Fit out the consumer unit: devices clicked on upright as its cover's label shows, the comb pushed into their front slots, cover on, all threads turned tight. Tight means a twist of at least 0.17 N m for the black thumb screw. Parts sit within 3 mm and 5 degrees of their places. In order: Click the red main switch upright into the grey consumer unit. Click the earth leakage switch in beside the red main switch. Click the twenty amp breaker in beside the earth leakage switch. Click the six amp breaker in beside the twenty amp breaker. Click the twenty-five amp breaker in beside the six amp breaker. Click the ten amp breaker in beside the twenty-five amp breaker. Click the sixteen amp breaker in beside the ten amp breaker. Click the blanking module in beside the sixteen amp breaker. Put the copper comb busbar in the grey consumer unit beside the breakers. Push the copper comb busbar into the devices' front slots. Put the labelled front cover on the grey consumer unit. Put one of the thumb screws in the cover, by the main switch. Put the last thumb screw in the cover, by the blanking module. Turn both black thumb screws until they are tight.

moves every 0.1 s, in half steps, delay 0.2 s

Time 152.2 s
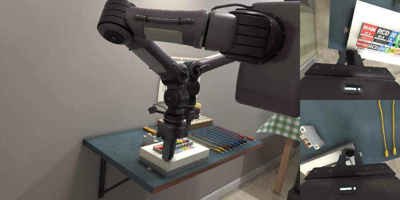C513 R549598520500600500594500533024e611499547 L528599462500600500571500570023e481490420

R502498496500616500500e496504498 L503498495500616500500
R502498496500616500500e493498498 L503498495500616500500e499504496
R502498496500616500500e493498498 L502496493500616500500
R499498496500616500500e496502498 L502496493500616500500e500498500
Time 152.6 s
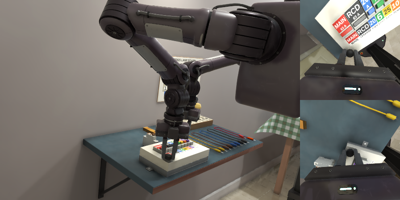C513 R549598520500600500591500459024e612503547 L528599462500600500600500501023e482487422

R500498497500616500500e496502498 L501496494498618501500e499504498
R500498497500616500500 L501496494498616501500
R500498497500616500500e496500498 L501496494500616500500e502502499
R500496497500616500500 L499496496498616501500
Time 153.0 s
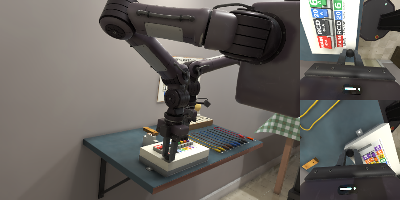C513 R549598520500600500516500401024e612502546 L529599462500600501556500417023e482488421

R500496497500606500500e502512499 L499496496498606501500
R500496497500588500500 L500496497500588500500
R500496497500558500500 L500496497500560500500
R500496497500526500500
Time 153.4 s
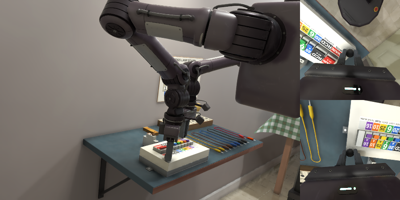C513 R549598520500600500436500423024e613504546 L529599462500600500475500403023e482486422

L500496497500506500500
hold
hold
R500496497500500500510 L500496497500500500510
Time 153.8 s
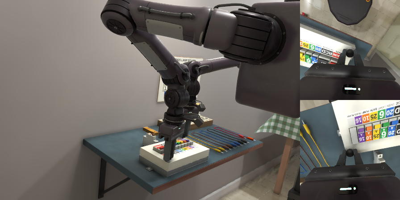C513 R549598520500600500418500442024e613506546 L529599461500600500450500413023e482485423

hold
hold
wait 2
L502498499
R503498500500484500500 L502498499500484500500
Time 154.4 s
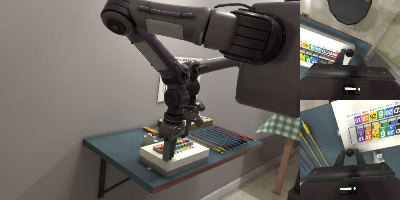C513 R549598520500600500418500442034e613506546 L528598461500600500450500413033e482485423

R503496500500456500500 L503494500500456500500
R503492500500428500500e494476502 L502492499500426500500
R502490499500402500500e491470502 L500492497498402501500
R502492499500390500500e490472500 L502492499500388500500
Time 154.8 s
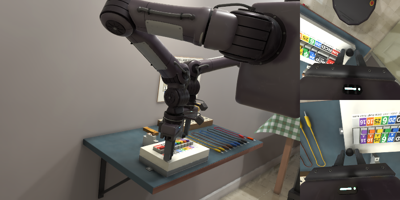C513 R549597520500600500433500425034e613505546 L528598461500600500471500404033e482485422

R503496498500386500500e489478499 L503496500501384502500
R503498498500384500500 L503498498500384500500
R502498499500382500500e485474497 L502498499500384500500
R501498502500384500500 L502498499500384500500
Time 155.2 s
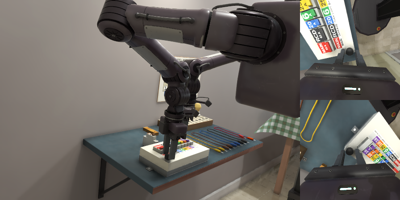C513 R549596520500600500510500400034e611499547 L528597461500600500551500414033e481489419

R503498500500384500500 L502500499500384500500
R503498498500384500500e486472496 L502500499500382500500
R502498499500384500500 L502500499500382500500
R502498499500384500500 L502498499500384500500e501512494
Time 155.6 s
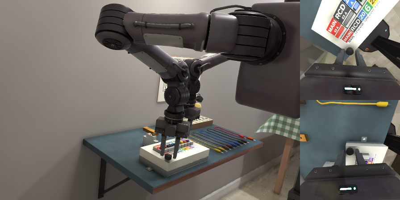C513 R549596520500600500583500444034e609494546 L528597461500600500599500485033e480494416

R502500499500384500500 L502498499500384500500
R502498499500384500500e481468489 L503498500498384501500
R502498499500384500500 L502500499498384501500
R503498500498384501500 L502500499501384502500
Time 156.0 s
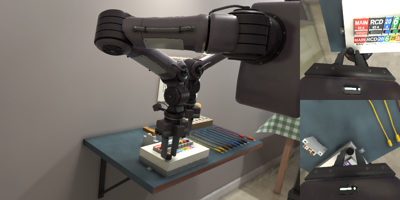C513 R549596520500600500596500528034e606487545 L528597461501600500575499567033e480498414

R503498500498384501500 L502498499501384502500e501512494
R502498499500384500500e489486493 L503498500500382500500e499492506
R502498499501386502500e496506498 L503498500500384500500
R503500500500384500500e496502498 L503498500500384500500
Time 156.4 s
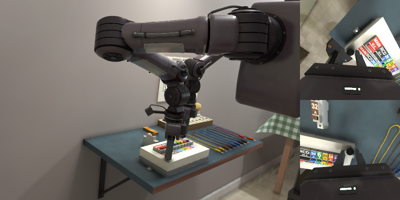C513 R549596520500600500539500592034e603480543 L528596461500600500496500600033e480502412

R503500500500384500500e496500498 L502498499500384500500e500496503
R502498499500384500500e501506502 L500500497500384500500e501494504
R503498498500384500500 L502500499500384500500
R502500499500384500500e497502500 L503500500500382500500e500512497
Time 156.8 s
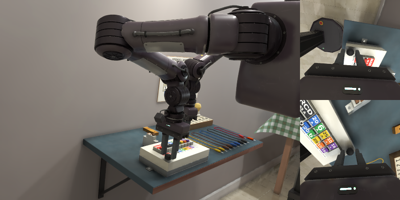C513 R549596520500600500455500589034e602480542 L528597461500600500421500561033e480501413

R502504499500384500500e498514501 L502504499500384500500
R503508500500396500500e497510500 L502508499500394500500
R502508499500414500500 L502508499500412500500
R502506499500442500484 L504506499500442500484
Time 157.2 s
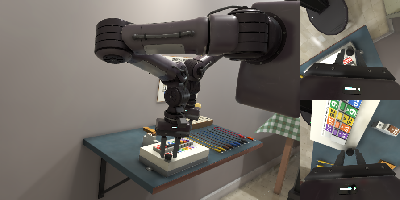C513 R549597520500600500403500523034e603481542 L528597461500600500402500479033e480503412

R502502499500474500500 L503502500500474500500
hold
L502498499
R503498500500500500500
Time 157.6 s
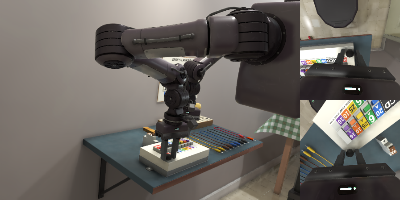C513 R549598520500600500401500488034e601480541 L528599461500600500416500445033e481506411

hold
hold
R502498499500500500493 L502498499500500500493
R502498499500516500504 L502498499500516500504
R502498499500544500500 L502498499500544500500
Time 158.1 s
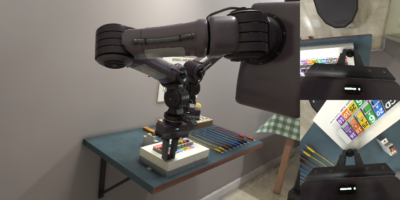C513 R549598520500600500401500488024e601479541 L528599461500600500416500446023e481506411

R502498499500574500500 L502498499500574500500e499486508
R502498499500598500500 L502498499500598500500
R502498499500610500500 L502498499500610500500
R502498499500616500500 L503498498500616500500e499480511
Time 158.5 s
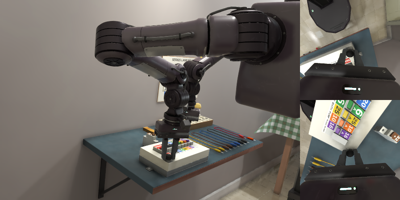C513 R549598520500600500404500529024e602482543 L528599461500600500401500484023e481504412

R502498499500616500500 L503498498500616500500
R503498498501616502500 L503498498500616500500
R503498498501616502500 L503498498500616500500
R503498498500616500500 L503498498500618500500e500478513
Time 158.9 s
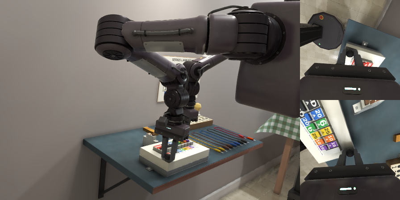C513 R548598520500600500460500592024e606489545 L528599461500600500424500564023e480501414

R503498498500616500500 L503498498500618500500
R503498498500616500500e506522501 L505498496500616500500
R503498498500616500500 L505498496500616500500
R502498496500616500500 L505498496500616500500e500478513
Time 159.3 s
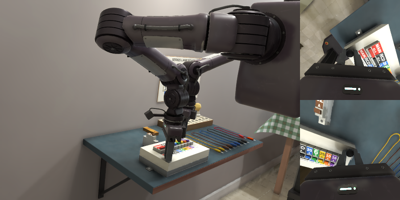C513 R548598520500600500535500594024e609496546 L528599462500600500490500600023e480497416

R502498496500616500500 L505498496500616500500
R502498496500616500500 L505498496500616500500
R502498496500616500500e499506498 L503498495500618500500e505476516
R502498496500616500500 L503498495500618500500
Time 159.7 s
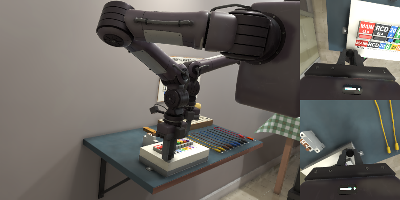C513 R549598520500600500597500523024e612502547 L528599462500600500577500563023e481492418

R502498496500616500500e493498498 L503498495500616500500
R502498496500616500500e493498498 L503496495500616500500e500496503
R501498494500616500500e493498498 L503496495498616501500
R499498496500616500500e493502498 L502496493498616501500e497506500
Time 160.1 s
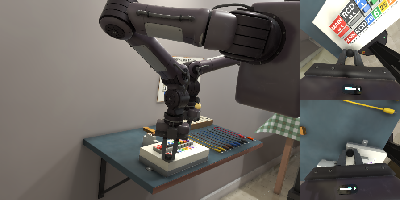C513 R549599520500600500580500439024e612503547 L528599462500600501598500480023e482487422

R500496497500616500500e493500498 L501496494500616500500
R500496497500616500500e493500498 L501496494500616500500e500498503
R500496497500618500500 L501496494498618501500e500502500
R500496497500616500500 L502496496498616501500
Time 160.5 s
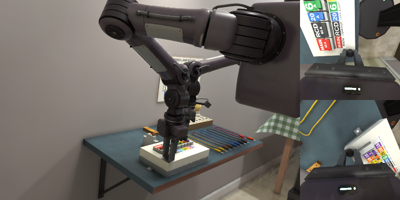C513 R549599520500600500515500401024e612503547 L528599462500600501557500418023e482488421

R500496497500606500500e502520496 L502496496500606500500
R500496497500588500500e495502497 L500496497500586500500
R500496497500558500500e492488499 L500496497500558500500
R500496497500526500500 L500496497500526500500
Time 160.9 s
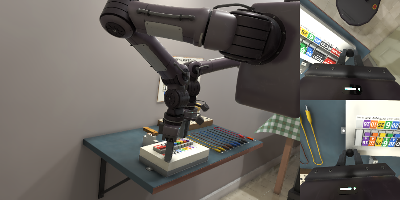C513 R549599520500600500430500429024e614506546 L528599462500600500468500405023e482486422

hold
hold
R502496499500500500510 L500496497500500500510
hold
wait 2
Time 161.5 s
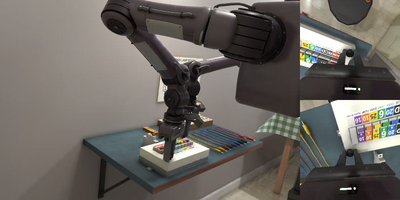C513 R549599520500600500418500443024e613505546 L528599462500600500451500413023e483485424

hold
R502500499
R502500499500494500500 L503500500501494502500
R502496499500470500500 L503496500501470502500
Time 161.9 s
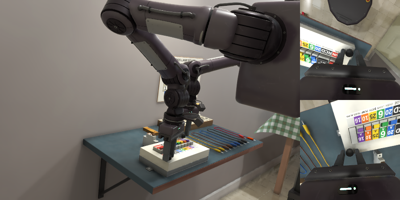C513 R549598520500600500418500443034e613505546 L528598461500600500451500413033e483484423

R502492499500442500500 L502492499500442500500
R503490498500414500500e490476500 L500490497500414500500
R502490499500394500500e487470500 L500492497500394500500
R502494499500384500500e486472498 L502494499500386500500
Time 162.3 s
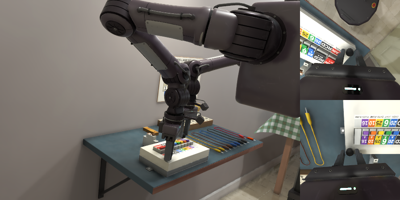C513 R549598520500600500433500426034e613504546 L528598461500600500472500404033e482485422

R502498499500384500500 L503498500500384500500
R502498499500384500500e488474497 L502498499500382500500
R502498499500384500500 L502498499500382500500
R503498498500384500500e483470495 L502500499500384500500
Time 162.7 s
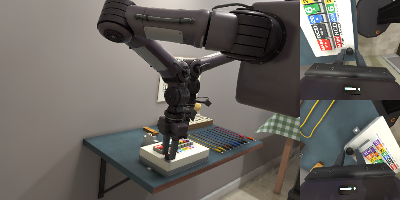C513 R549597520500600500520500402034e611497547 L528597461500600500561500421033e481490419

R504498499500384500500 L502500499500384500500
R503498500500384500500 L502498499501384502500e501516494
R502498499500384500500 L503498500501384502500
R502498499501384502500e481468489 L502498499500386500500
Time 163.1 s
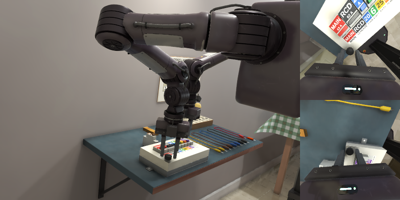C513 R549596520500600500583500444034e608491546 L528597461500600500599500486033e480495416

R502498499500384500500 L502498499500384500500
R502498499500384500500 L503500498500384500500
R502498499500384500500 L502500499500384500500e502514496
R503498500500384500500e488484492 L500498500500384500500
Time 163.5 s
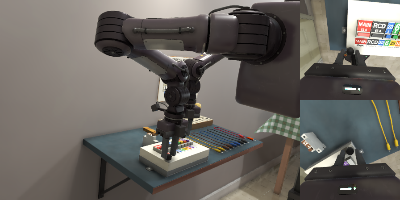C513 R549596520500600500592500538034e604484544 L528597461500600500566500575033e480499414

R503498500498384501500e493494495 L503498500500384500500
R502500499498384501500e497500500 L503500500500384500500e499496506
R502498499500382500500e501504502 L502500499500384500500
R503500500500384500500e496502498 L502498499500384500500
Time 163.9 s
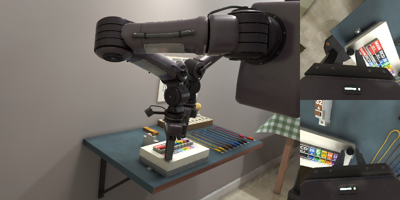C513 R549596520500600500530500595034e603480542 L528597461500600500485500599033e480502412

R502500499500384500500e496500498 L502498499500384500500e502502503
R502498499500384500500e501506502 L502498499500384500500e502490509
R502498499500384500500 L503500500500382500500
R503502500500384500500e496502498 L503502500500384500500
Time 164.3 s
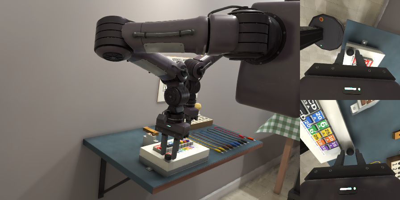C513 R549597520500600500445500584034e602480542 L528597461500600500414500552033e480501412

R502506499500386500500 L502506499500388500500
R502508499500404500500 L502508499500404500500e503516498
R502506499500426500484 L502508499500426500484e503510500
R504504499500458500500 L502504499500458500500
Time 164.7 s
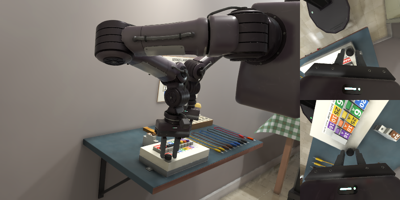C513 R549598520500600500401500514034e602479542 L528598461500600500405500470033e480504411

R503500500500486500500 L504500499500486500500
hold
hold
hold
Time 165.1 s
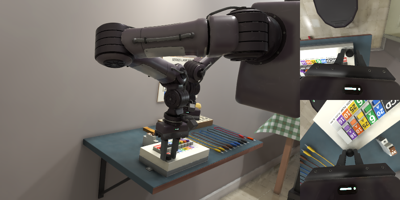C513 R549598520500600500401500487024e599477540 L528599461500600500416500446031e481505411

R502498499500506500493 L502498499500506500500
R502498499500530500504 L502498499500530500493
R502498499500558500500 L502498499500558500504
R502498499500586500500 L502498499500586500500e499486508
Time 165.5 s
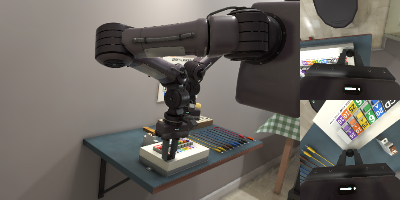C513 R549598520500600500401500489023e599477540 L528599461500600500415500447023e481505411

R502498499500606500500 L502498499500606500500
R502498499500616500500 L502498499500614500500
R502498499500616500500 L502498499500616500500e500484510
R502498499500616500500 L503498498500616500500
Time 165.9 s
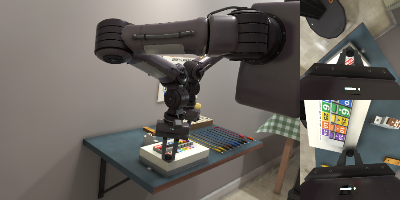C513 R549598520500600500412500547023e603483543 L528599461500600500400500505023e480503412

R503498498501616502500 L503498498500616500500e500476513
R503498498501616502500 L503498498500616500500
R503498498500616500500 L503498498500618500500
R503498498500616500500 L505498496500618500500
